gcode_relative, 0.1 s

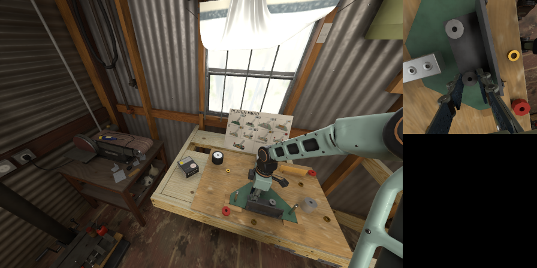R 431 155 65, 0 0 -100, -97 -25 0, 28. Base. Camera -6 181 689, 69 43 -58, 53 -85 0

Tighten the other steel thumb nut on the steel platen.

G91 G1 X-0.3 Y1.1 Z-0.1 A0.3 B0.2 C-11.2 S17.1
